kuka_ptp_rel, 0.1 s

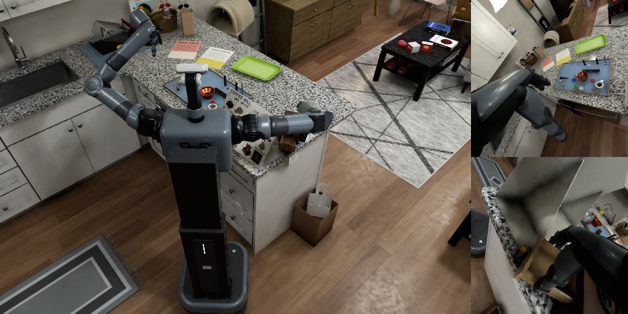R joints 26 86 -53 87 134 -55 -93, 450 -435 54, 1 2 -100, 26 97 2, 83, tips 17 -5 124, 28 95 125, 6 95 125, -17 95 121. L joints 82 82 -36 110 87 -98 47, 547 255 583, 0 0 -100, -100 0 0, 96, tips 17 13 122, 29 -106 123, 6 -107 125, -18 -107 121. Torso joints 840. Base. Camera -1096 -234 1494, 70 5 -71, 4 -100 -2

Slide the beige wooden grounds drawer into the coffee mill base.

R: PTP_REL {A1 -0.25, A2 0.38, A3 -0.03, A4 0.82, A5 0.13, A6 1.42, A7 1.28}
R: GRIP(67.8)
L: PTP_REL {A1 0.01, A2 0.03, A3 0.02, A4 0.05, A5 0.02, A6 -0.02, A7 0.03}
